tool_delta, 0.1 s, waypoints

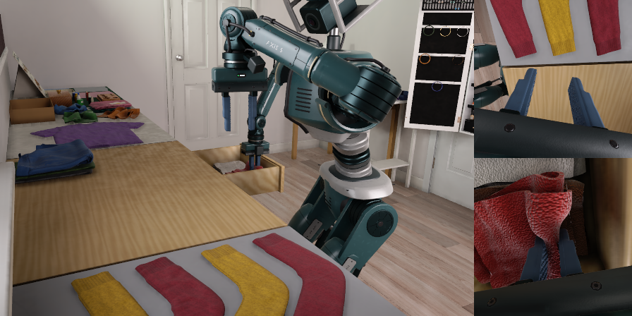R 79 601 1738, -2 100 0, 90 2 43, 14. L 8 211 906, 2 100 -2, -98 1 -17, 41. Base. Camera 1337, 0 30 95, 100 -1 0

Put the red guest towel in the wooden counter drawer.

R500502500500500500495 B500500500
